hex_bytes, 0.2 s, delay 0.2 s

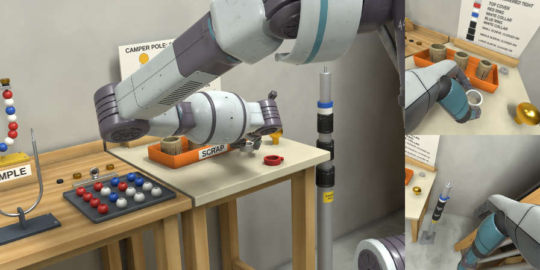R 626 201 1493, 0 100 0, -18 0 98, 119, tips 21 -14 152, 30 130 154, 6 130 155. L 108 513 1569, 27 71 65, 93 -1 -37, 24, tips 22 -27 153, 22 -89 155, 9 -54 82. Camera 1367, -2 29 96, 100 7 0

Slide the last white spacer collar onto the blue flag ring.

8007FF800800800800000800800800800800800800800800A2391778079B805864EC48008008008008008008007F27EF
